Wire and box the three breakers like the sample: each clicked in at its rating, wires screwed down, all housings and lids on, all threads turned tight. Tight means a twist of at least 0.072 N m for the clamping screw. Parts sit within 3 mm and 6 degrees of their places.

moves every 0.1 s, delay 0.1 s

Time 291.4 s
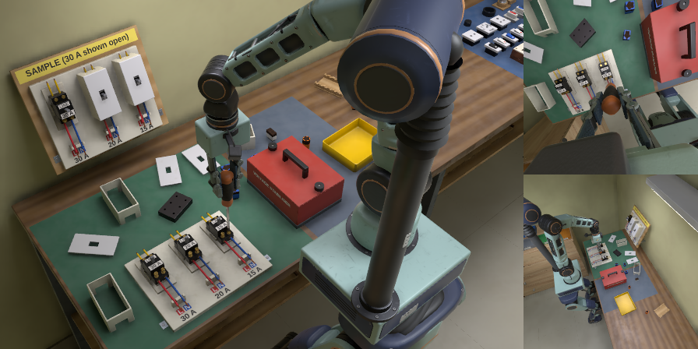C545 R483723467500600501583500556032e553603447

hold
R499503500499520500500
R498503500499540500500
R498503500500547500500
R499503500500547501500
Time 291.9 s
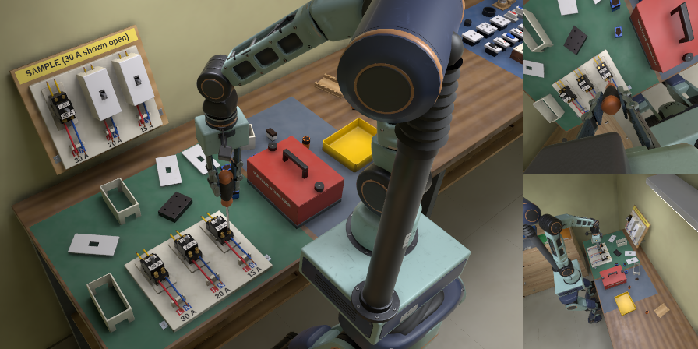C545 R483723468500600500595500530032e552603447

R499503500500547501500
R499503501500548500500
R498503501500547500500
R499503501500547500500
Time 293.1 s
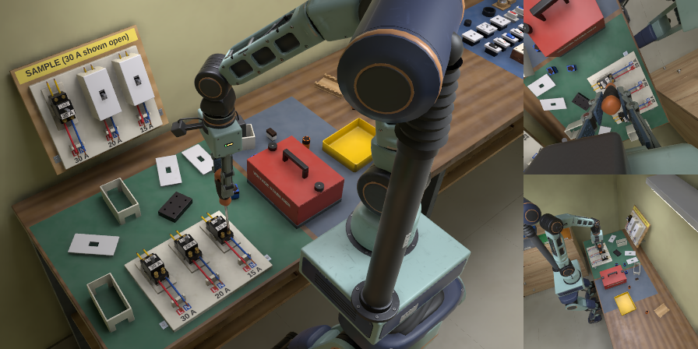C545 R482723468500600500540500408032e551603447

R500499500500497500500
R500495499500491500500
R500494499500476500500
R500496498500461500500
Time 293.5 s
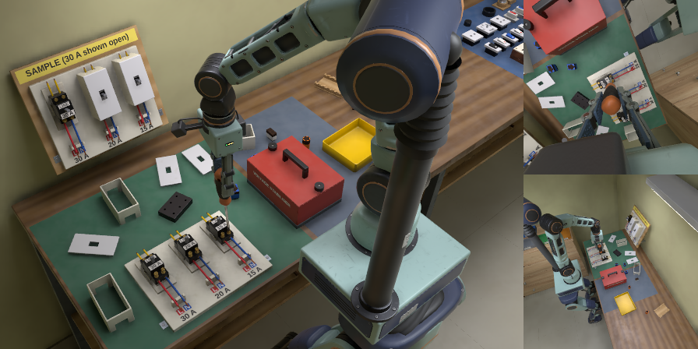C545 R482721468500600500550500413032e552603447

R501499498500451500500
R502500498499445500500
R502500499499441500500
R502500500500441500500
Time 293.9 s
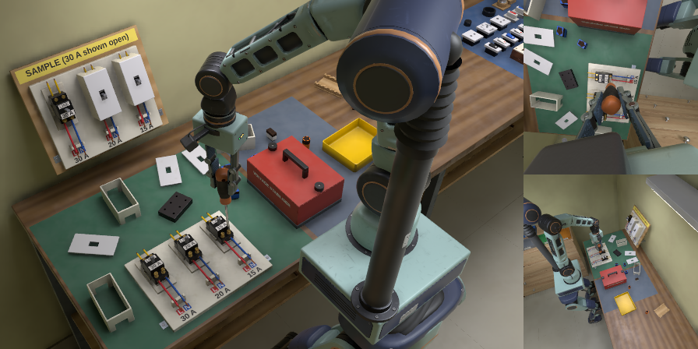C545 R482721467500600500596500471032e553603446

R502500499500442500500
R502499499500441500500
R502500501500441500500
R502500501500442500500
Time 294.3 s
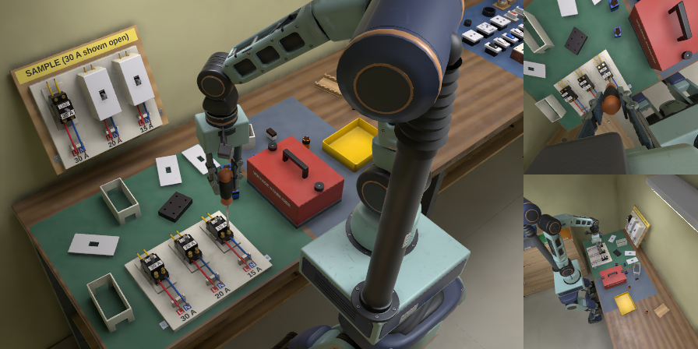C545 R483721467500600500583500555032e553603446

R502500501500440500500
R502500502500441500500
R502500502500441499500
R501500502500441499500
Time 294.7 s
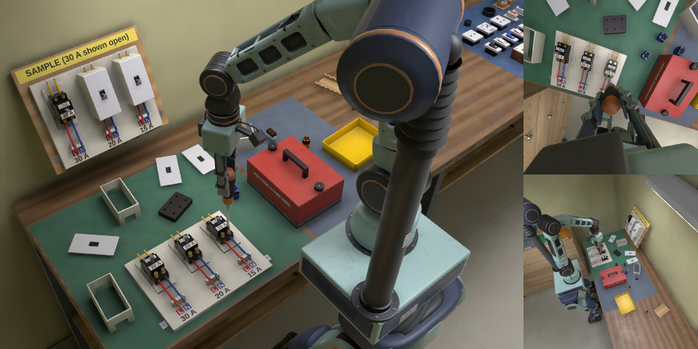C545 R484721468500600500510500599032e554603446

R500500502500441500500
R500500503500440500500
R499500502500441500500
R498500502500441500500
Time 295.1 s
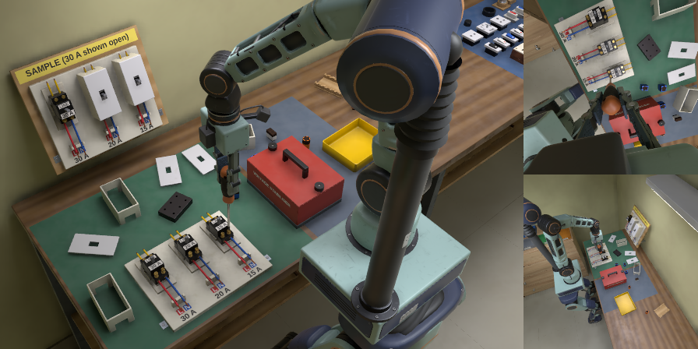C545 R484721469500600500437500578032e554603446

R498500502500442500500
R498500502500441500500
R498500501500441500500
R498500500500445500500e500500506
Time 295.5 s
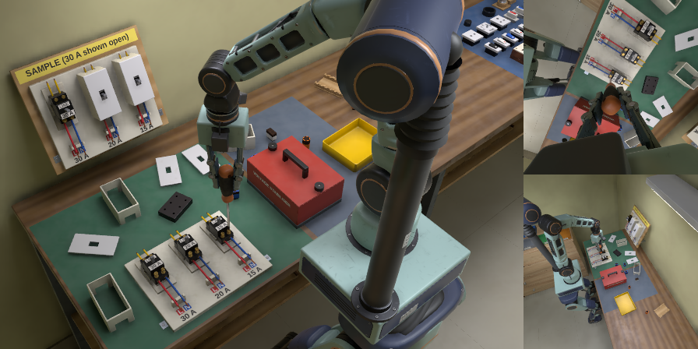C545 R483721470500600500401500490032e553603447

R499499500500466500500
R499499500499488500500
hold
R500500500
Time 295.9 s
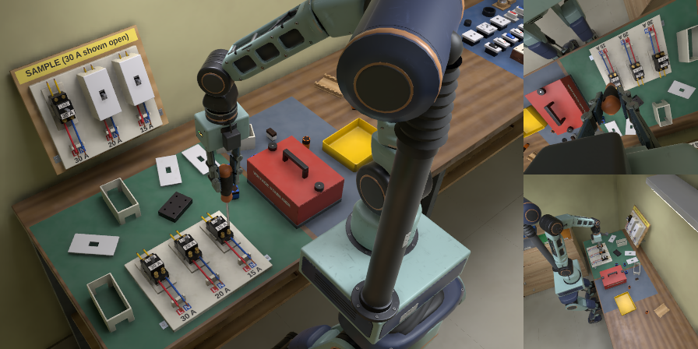C545 R482721470500600500413500450032e553603449

hold
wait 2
R500502500
R501504501
R501505501500502500500
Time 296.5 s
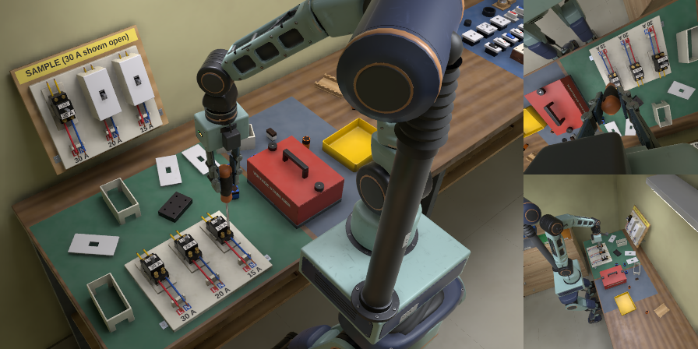C545 R483722470500600500413500451032e553603449

R500504501500508500500
R501503500501524500500
R502502500501540500500
R503502500500549500500
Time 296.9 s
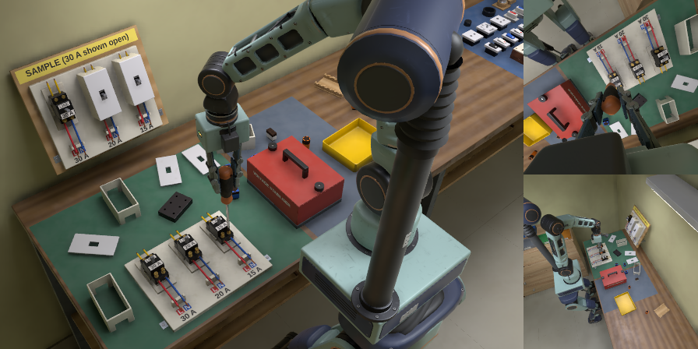C545 R483723470500600500404500473032e553603449

R502502500500555500500
R502502498500556499500
R502502498500555499500
R502502498500556500500
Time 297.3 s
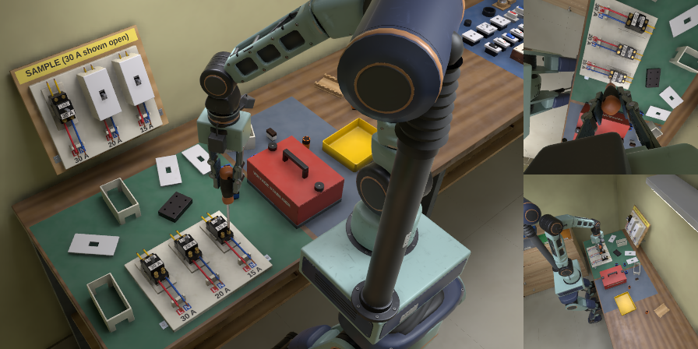C545 R484723470500600500413500550032e553603448

R502502498500553500500
R500502499500533499500
R500502500500513499500
hold
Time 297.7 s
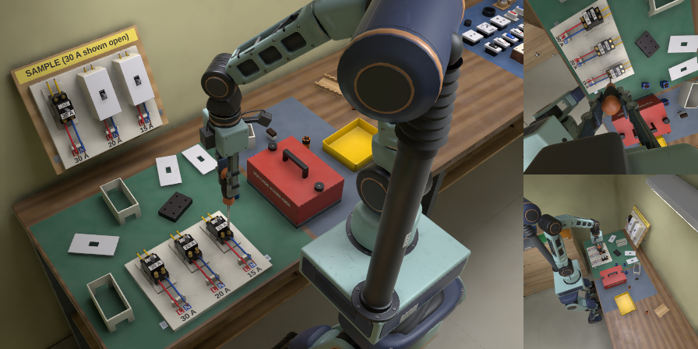C545 R484723469500600500457500590032e553603448

hold
hold
hold
hold
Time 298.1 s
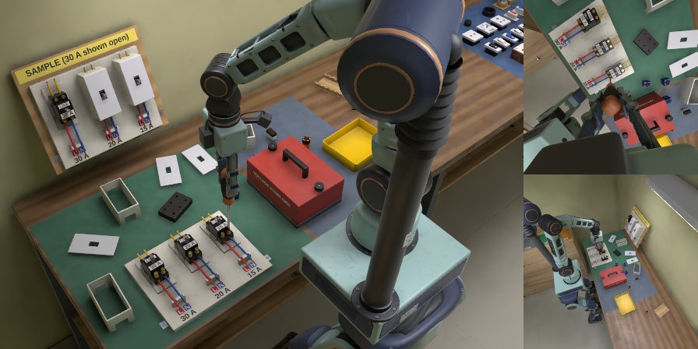C545 R484723469500600500458500591032e553603447

R500502499500520500500
R500503498500540500500
R499503497500550500500
R499503498500554500500
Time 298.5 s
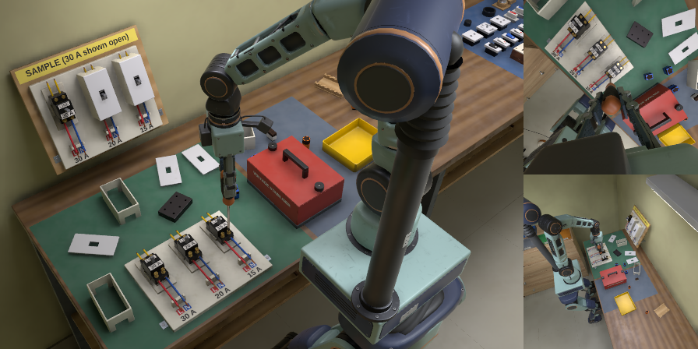C545 R484723469500600500485500599032e553603447

R499503498500556500500
R499503499500557500500
R498503499500556500500
R498503499500553500500
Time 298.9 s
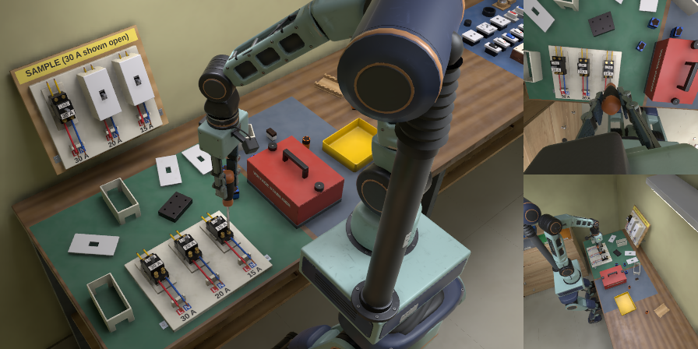C545 R483723468500600500569500572032e552603447

R499503500500534500500
hold
hold
hold
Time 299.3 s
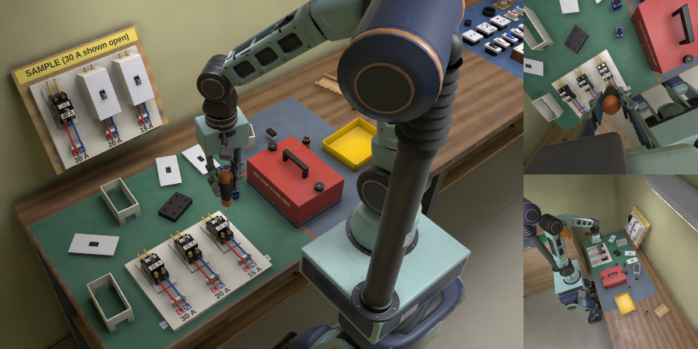C545 R483723468500600500592500540032e552603447

hold
R500503500500521500500
R499503500500541500500
R498503500500551500500
R498503500501554500500
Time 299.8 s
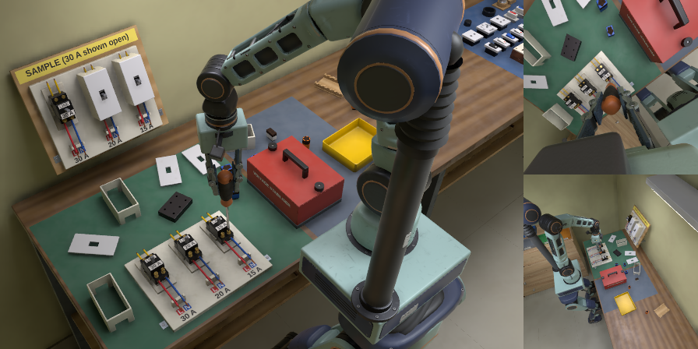C545 R483723468500600500599500512032e552603447

R499503501501554500500
R499503502500555501500
R500503503500555501500
R499503502500551500500
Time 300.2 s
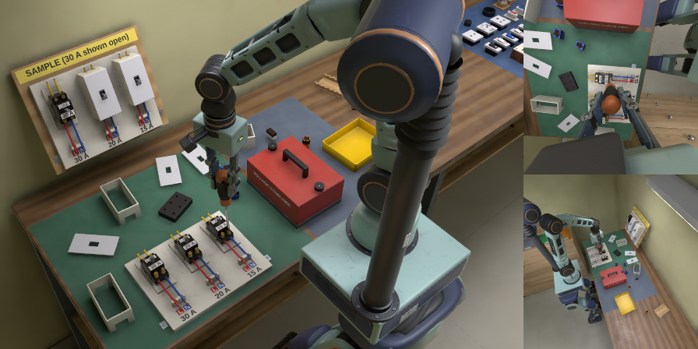C545 R482723468500600500579500438032e551603447

R499503501501532500500
R500503500501514500500
hold
R500503501500501500500
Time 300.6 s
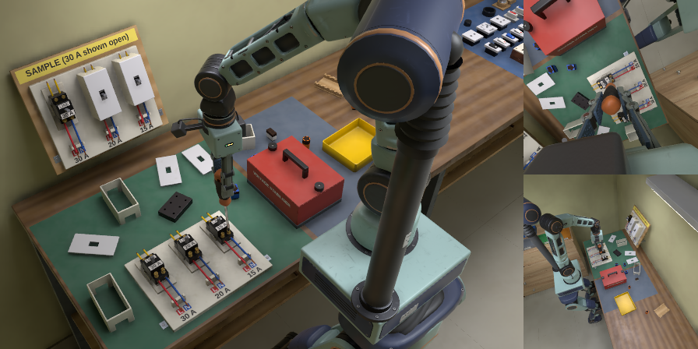C545 R482723468500600500541500409032e551603447

R500503501
hold
hold
hold
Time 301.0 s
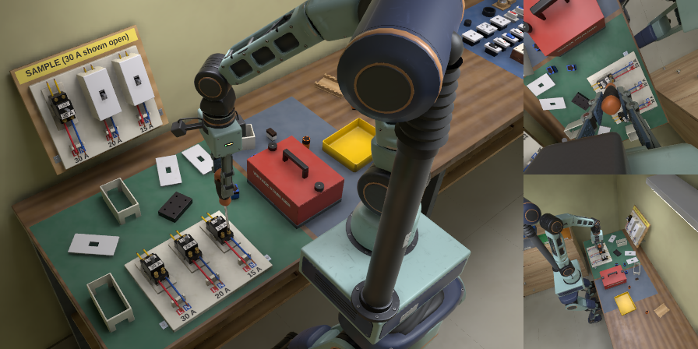C545 R482723468500600500541500409032e551603447

hold
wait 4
R500502500500496500500
R500501500500493500500
R500498500500494500500
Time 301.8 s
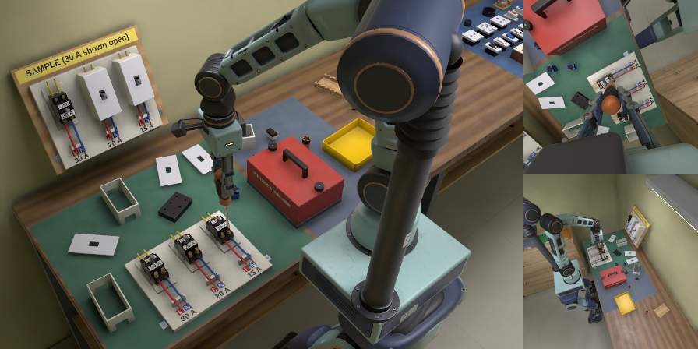C545 R482723468500600500545500411032e551603447

R500496499
R500496499
R500498500
hold
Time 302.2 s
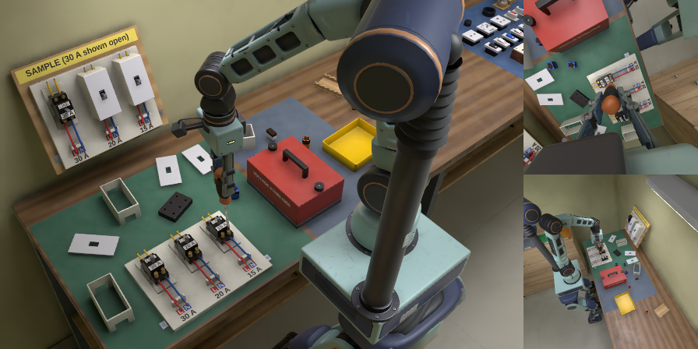C545 R482721468500600500547500412032e551603447

hold
R500497500
R500495500500498500500
R500495499500489500500
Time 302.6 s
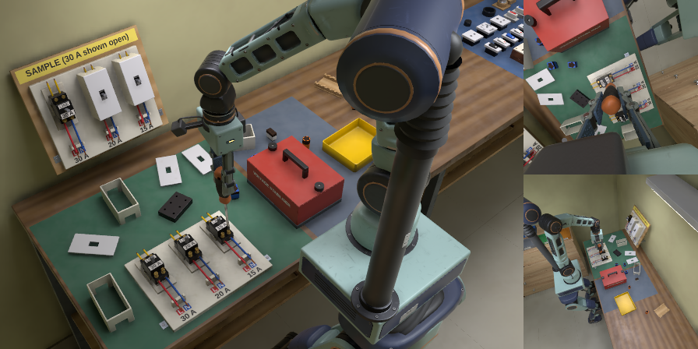C545 R482720468500600500548500412032e552603446

R500497498500477500500
R500498498500461500500
R500499497500448500500
R500500497500443500500
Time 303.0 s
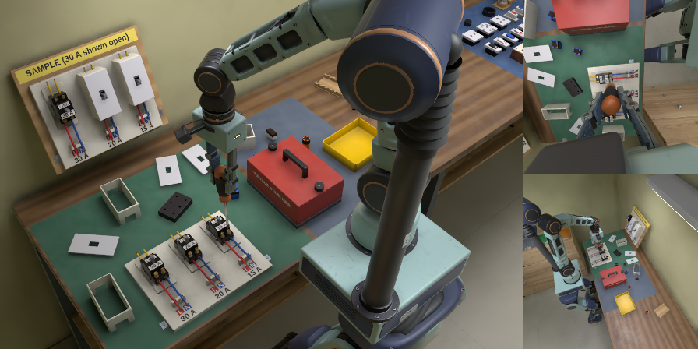C545 R482719467500600500587500450032e553603446

R501500498500442500500
R501500499499441500500
R501500498499441500500
R501500499500441500500
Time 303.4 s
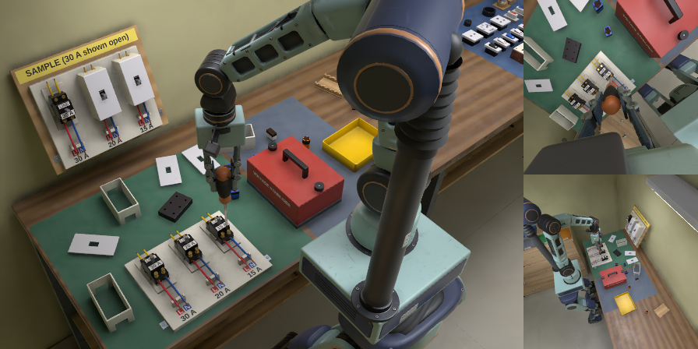C545 R482719467500600499594500535032e553603446

R501500500500441500500
R501500500500441500500
R500500500500441500500
R500500501500441500500
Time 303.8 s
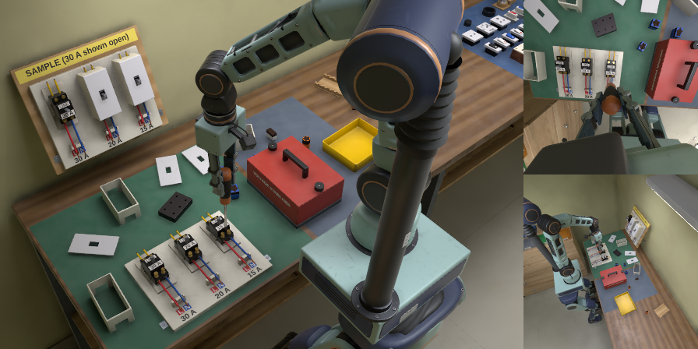C545 R482720466500600500533500595032e553602445

R499500502500442500500
R499500502500441500500
R498500501500441500500
R498500500500441500500
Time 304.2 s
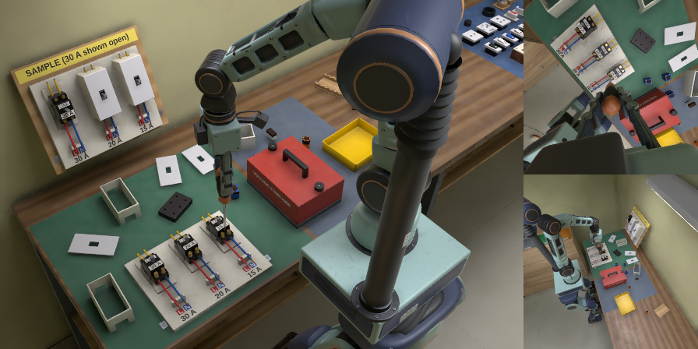C545 R482720467500600500458500591032e553603446

R498500501500441500500
R497500501500441500500
R497500500500441500500
R496501500500442500500
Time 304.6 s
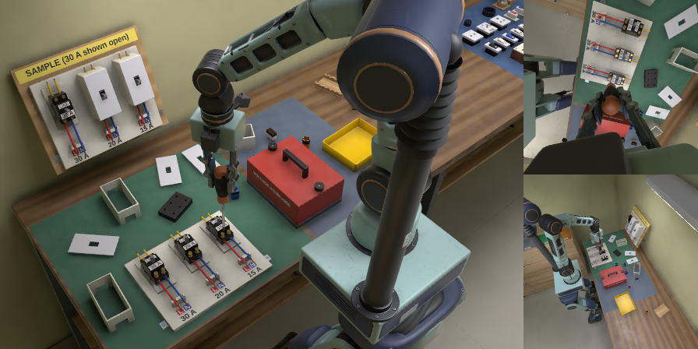C545 R480720467500600500401500515032e552603447

R496500500500441500500
R496500499500441500500
R497500498500446500500
R498500499500465500500
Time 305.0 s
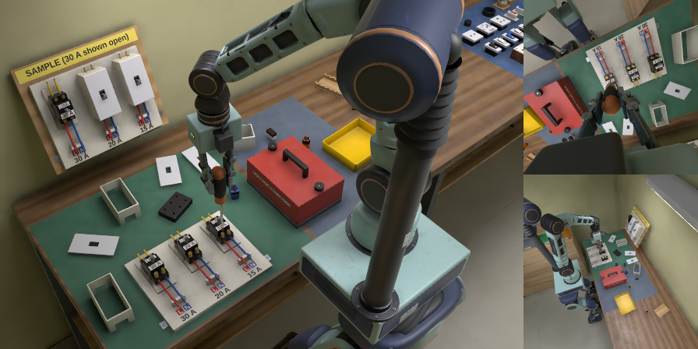C545 R479720467500600500418500442032e551603448

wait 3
R500500500500500500500
hold
hold
R500502499
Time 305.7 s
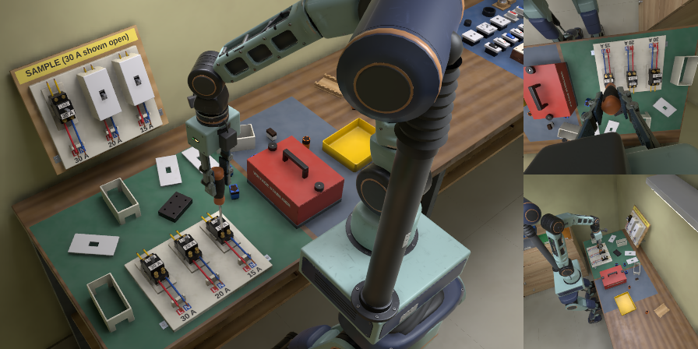C545 R479720467500600500432500427032e551603449

R500505499
R500506500500502500500
R500505500500508500500
R501503501500524500500
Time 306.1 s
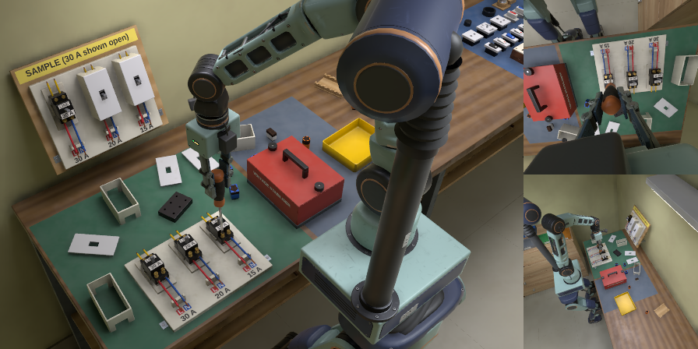C545 R479722467500600500428500430032e550603450

R502504501500540500500
R503504500500550500500
R503504499500553500500
R502504499500554500500
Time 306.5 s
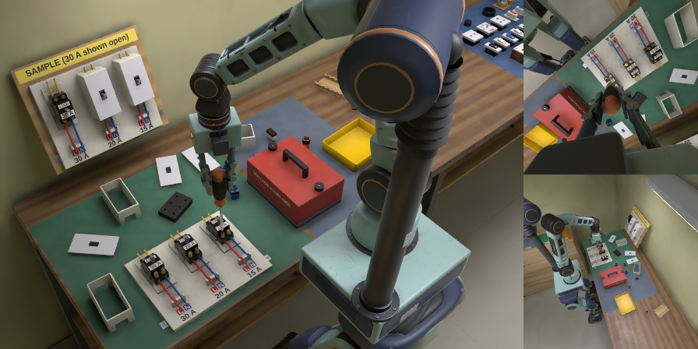C545 R480722467500600500400500491032e550603449

R502504499500555500500
R502504498500556500500
R502504498500556500500
R501504498500555500500
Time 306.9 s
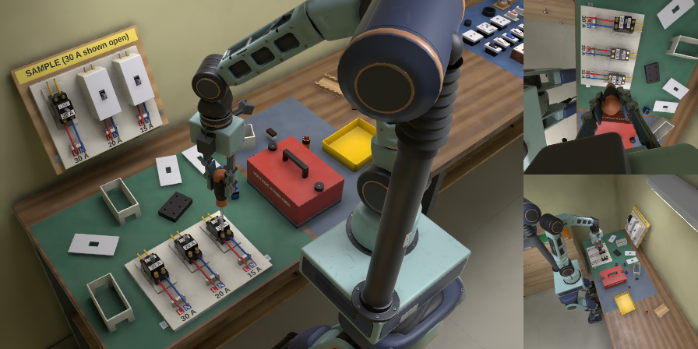C545 R480722466500600500419500558032e551603448

R501504497500556500500
R500504497500556500500
R500504497500555500500
R499504498499555500500
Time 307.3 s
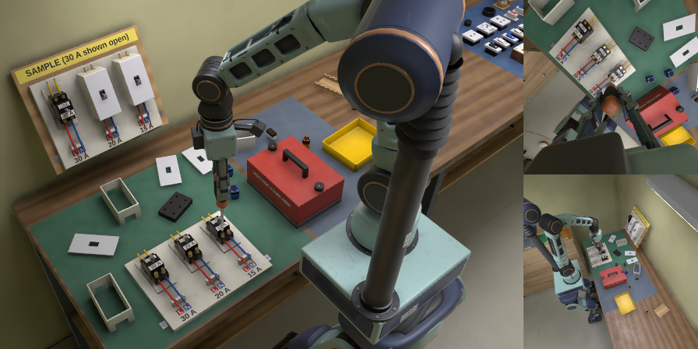C545 R480722465500600501488499599032e551603447

R499504498499555500500
R498504498499555500500
R498504498500556500500
R498504498500555500500
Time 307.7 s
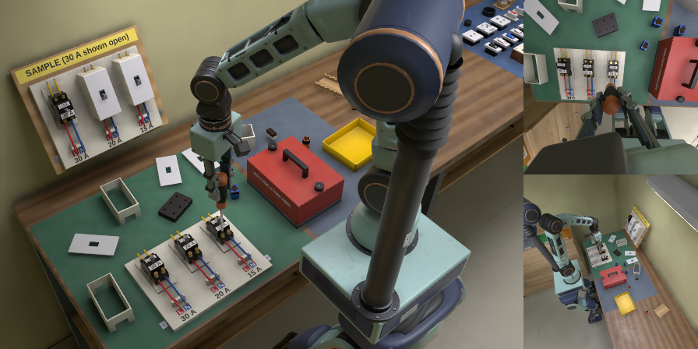C545 R480722465500600501572499570032e550603447

R498504499500555501500
R498504500500555501500
R498504500499555501500
R498503501500555500500
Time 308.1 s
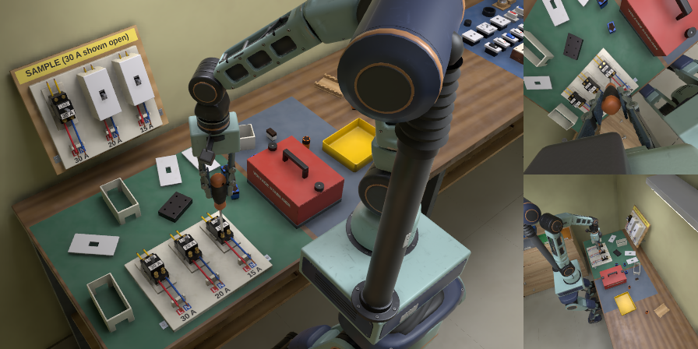C545 R479722465500600500600500506032e550603446

R498503501500556500500
R498503501500555500500
R499503502500555501500
R499503502500555501500
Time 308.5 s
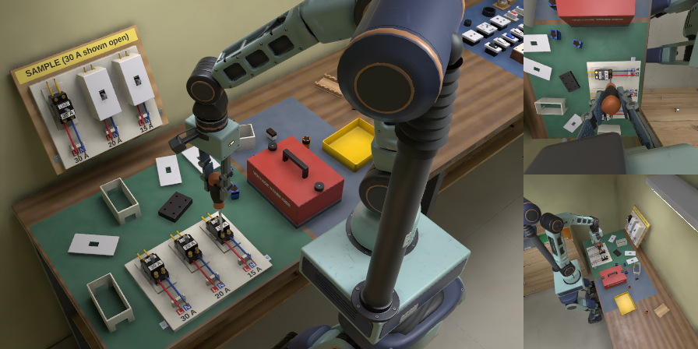C545 R478722465500600500572500431032e549603446

R499503502500551500500
R499503501500533500500
hold
hold
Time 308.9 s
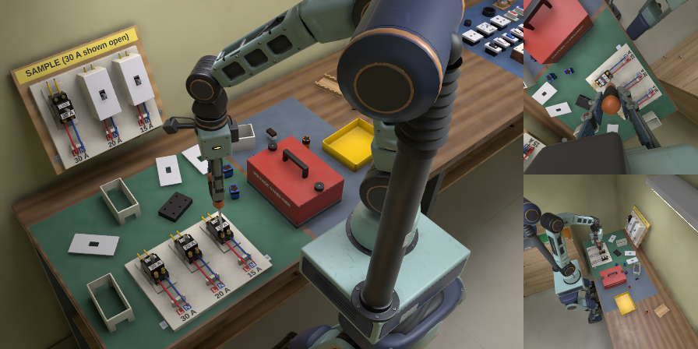C545 R478722466500600500522500402032e548603446

hold
hold
R500499499500497500500
R500496499500491500500
R500495499500476500500
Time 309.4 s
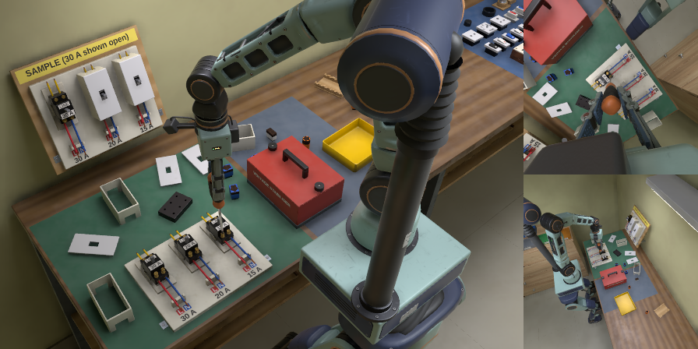C545 R478722466500600500525500403032e549603446

R500496498500461500500
R500498498499451500500
R501499498499445500500
R502500499500441500500
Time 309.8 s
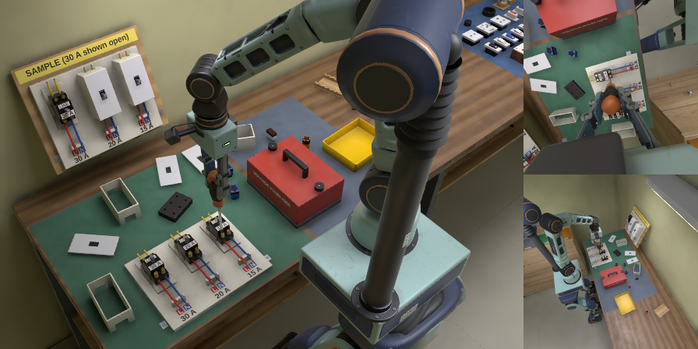C545 R478720465500600500568500427032e550603446

R502500498500441500500
R502500498500441500500
R502500500499441500500
R503500500499441500500
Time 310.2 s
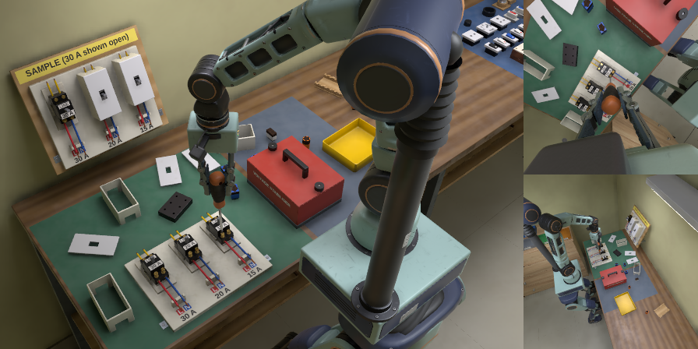C545 R479720464500600500598500518032e551603446

R503500501500442500500
R502500501500442500500
R502500502500440500500
R501500502500441500500
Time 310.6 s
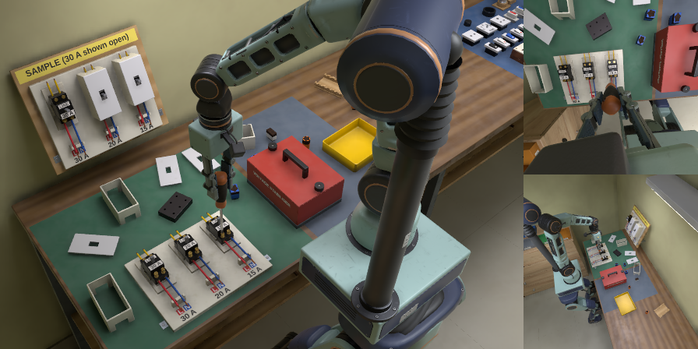C545 R480720465500600500549500587032e551603446

R501500502500441500500
R501500502500441500500
R500500503500442500500
R499500502500441500500
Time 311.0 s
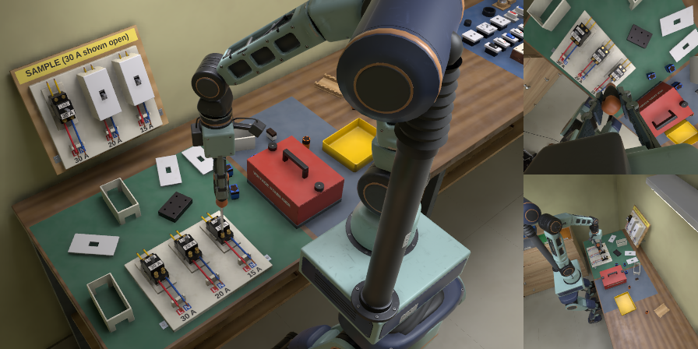C545 R480720466500600500464500593032e552603446

R499500502500441500500
R499500502500441500500
R498500502500441500500
R498500501500441500500
